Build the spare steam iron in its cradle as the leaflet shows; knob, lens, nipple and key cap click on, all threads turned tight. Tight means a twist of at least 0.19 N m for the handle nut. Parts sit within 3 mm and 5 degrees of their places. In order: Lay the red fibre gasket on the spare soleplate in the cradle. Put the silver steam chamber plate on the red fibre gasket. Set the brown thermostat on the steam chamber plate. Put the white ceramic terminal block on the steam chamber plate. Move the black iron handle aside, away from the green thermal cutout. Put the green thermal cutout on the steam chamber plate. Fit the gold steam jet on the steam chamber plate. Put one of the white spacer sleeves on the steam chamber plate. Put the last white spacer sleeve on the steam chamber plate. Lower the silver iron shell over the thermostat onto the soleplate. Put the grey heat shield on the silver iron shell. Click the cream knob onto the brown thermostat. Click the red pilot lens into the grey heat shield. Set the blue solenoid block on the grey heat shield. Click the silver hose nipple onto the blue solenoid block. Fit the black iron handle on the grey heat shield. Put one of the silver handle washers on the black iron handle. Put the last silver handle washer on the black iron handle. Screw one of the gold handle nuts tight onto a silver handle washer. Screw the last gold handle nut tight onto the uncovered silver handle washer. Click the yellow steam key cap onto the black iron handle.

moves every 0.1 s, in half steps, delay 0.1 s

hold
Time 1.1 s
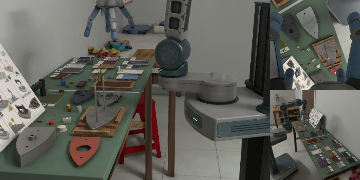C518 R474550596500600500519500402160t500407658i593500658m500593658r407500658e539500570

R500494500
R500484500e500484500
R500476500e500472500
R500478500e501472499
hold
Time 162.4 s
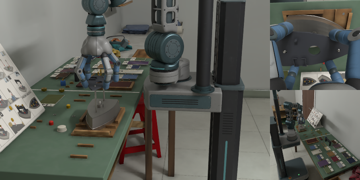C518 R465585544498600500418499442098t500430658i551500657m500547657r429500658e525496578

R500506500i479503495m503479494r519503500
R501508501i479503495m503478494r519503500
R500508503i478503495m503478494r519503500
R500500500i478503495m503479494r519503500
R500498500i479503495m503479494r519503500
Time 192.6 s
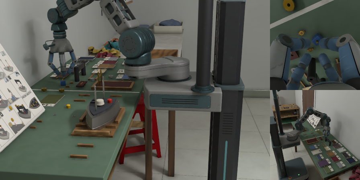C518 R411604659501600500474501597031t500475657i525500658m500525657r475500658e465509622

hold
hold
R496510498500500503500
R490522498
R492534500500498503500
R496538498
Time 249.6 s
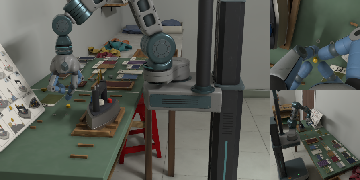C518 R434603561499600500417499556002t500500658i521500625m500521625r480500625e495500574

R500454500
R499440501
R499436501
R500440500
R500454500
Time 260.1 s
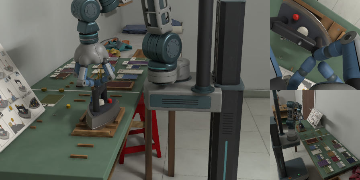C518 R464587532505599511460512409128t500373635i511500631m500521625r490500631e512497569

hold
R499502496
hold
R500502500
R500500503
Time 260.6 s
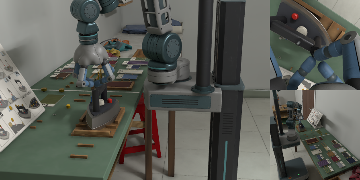C518 R464587531505599511460512409128t500373635i511500631m500521625r490500631e512497568

R501500504
hold
R500502503
R499502499
R499502499
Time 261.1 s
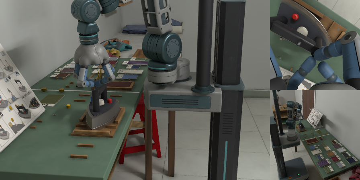C518 R464587532505599511460512409128t500373635i511500631m500521625r490500631e512497568

hold
R500502500
hold
hold
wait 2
Ri503500503r497500503
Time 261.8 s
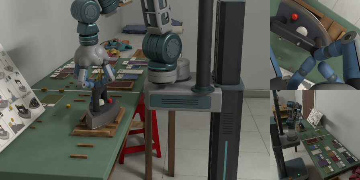C518 R464588531505599511460512409128t500373635i511500631m500521625r490500631e512497568

Ri502500500r498500500
Ri503500503r497500503
Ri503500502r497500502
Ri503500502r497500502
Ri503500502r497500502
Ri503500502r497500502
Ri503500502r497500502
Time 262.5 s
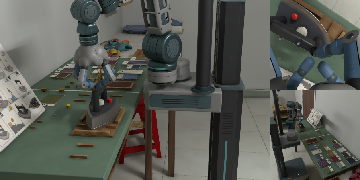C518 R464588531505599511460512409128t500373635i516500635m500521625r484500635e512497568

Ri503500502r497500502
Ri503500502r497500502
Ri503500502r497500502
Ri503500502r497500502
Rt500501500i512500507r488500507
R500488503r488500507
R501474501i510500506r490500506
R500458500i507500505r493500505
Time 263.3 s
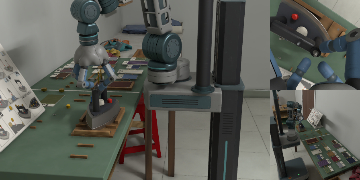C518 R464587532505599511460512409125t500376638i527500642m500521625r473500642e512497568

R500450500i506500504r494500504
R500456500t500496497i506500504r494500504
R501468501500498500500i506500504r494500504
R500482500i505500504r495500504
Ri505500504r495500504
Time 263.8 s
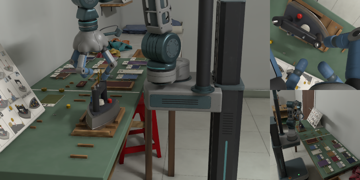C518 R464576532504599511461512409128t500374636i537500649m500521625r463500649e514496571

Ri505500503r495500503
Ri505500503r495500503
Rt500517514i491500492r509500492
Rt500559531i479500473r521500473
Rt500599527
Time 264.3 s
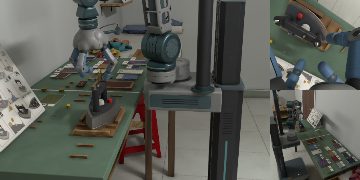C518 R464575532504599511461512409125t500377639i541500652m500521625r459500652e514496571

Rt500602507
Rt500564495
Rt500527493i498500496r502500496
Rt500511496i499500498r501500498
Rt500508496
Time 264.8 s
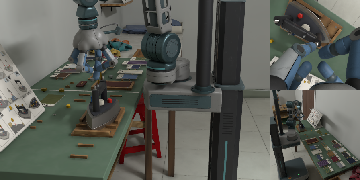C518 R464575532504599511461512409010t500492661i521500626m500521625r479500626e514496571

Rt500506497
Rt500492500
Rt500489501
Rt500489500
Rt500468509
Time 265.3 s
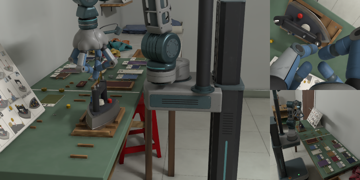C518 R464575532504599511461512409009t500492658i521500625m500521625r479500625e514496571

Rt500466509
Rt500465506
Rt500464500
Rt500464497
Rt500465493
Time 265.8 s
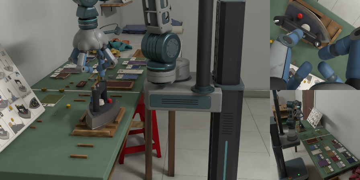C518 R464575532504599511461512409062t500439667i521500625m500521625r479500625e514496571

Rt500471491
Rt500475490
Rt500477488
Rt500482489
R497500503t500485489
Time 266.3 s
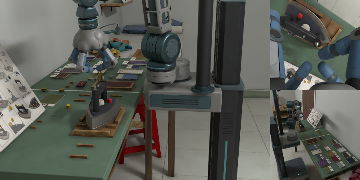C518 R464575532504599511461512409104t500398655i521500625m500521625r479500625e514496571

R485506511500492500500t500484487
R471512521500480500500t500486488
R450522534500466500500t500491492
R434530543500454500500
R421542552500444500500
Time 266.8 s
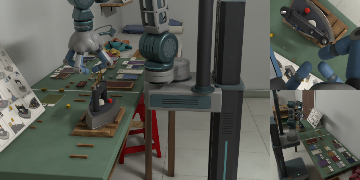C518 R458578536503599511474512404127t500375637i521500625m500521625r479500625e510496572

R413550556500438500500
R413562559500438500500e443506508
R418570558500440503500
R425578554500444503500
R431582552500450503500
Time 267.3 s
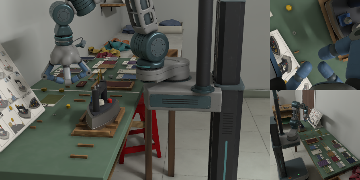C518 R436593550497599511528512405128t500374636i521500625m500521625r479500625e495498575

R441576548500460503500
R453564537500468503500
R467548527499478501500
R479532516499486501500
R491516508
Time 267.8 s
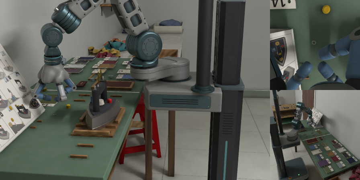C518 R420612562493599509560512421128t500374636i521500625m500521625r479500625e477503578

hold
hold
hold
R500512500
R500526500
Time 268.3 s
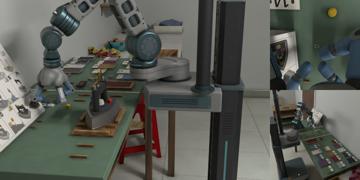C518 R420613563492599509561512422128t500374636i521500625m500521625r479500625e476503577

R500538500
R500540500
R501536501
R501528501
R500520500
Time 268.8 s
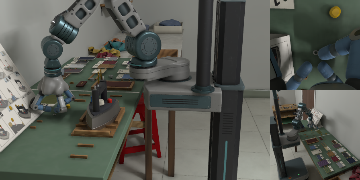C518 R420622563492599509561512422128t500374636i521500625m500521625r479500625e472506576

R500516500
hold
hold
hold
Ri497500501r503500501
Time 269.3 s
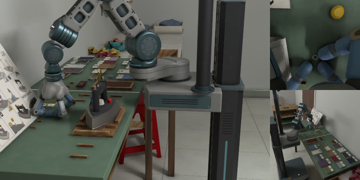C518 R420625563492599509561512422128t500374636i521500625m500521625r479500625e470507575

hold
Ri497500501r503500501
Ri497500501r503500501
Ri497500501r503500501
Ri497500501r503500501
Ri497500501r503500501
Ri497500501r503500501
Ri496500501r504500501
hold
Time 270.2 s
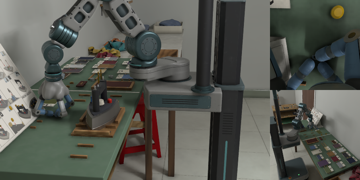C518 R420625563492599509561512422128t500374636i514500627m500521625r486500627e470507575

Ri496500501r504500501
Ri496500501r504500500
Rr504500501
Ri496500501r504500501
R500504500
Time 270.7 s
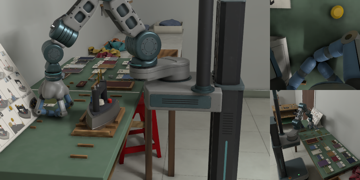C518 R420625563492599509561512422128t500374636i511500630m500521625r490500630e470507575

Rr504500499
Ri497500499r503500499
hold
Rr503500498
R500500500
R500492500
R500480500i498500498r502500499
R501468501
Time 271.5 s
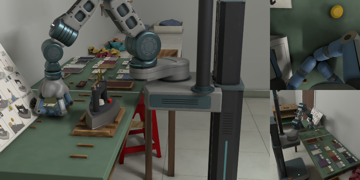C518 R420623563492599509561512422128t500374636i511500631m500521625r490500631e471507575

R504450502
R511430501501498499500
R530414500501494499500e569468516
R550404498500488500500i498500499
R571404498500486500500
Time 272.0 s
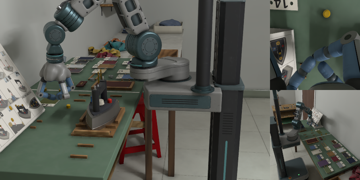C518 R424606563492599509564512424128t500374636i510500630m500521625r489500631e482501579

R585412499501486499500
R596426497501486499500
R605436494501486499500
R608450492502486496500e602504535
R605464491502488496500e590512532
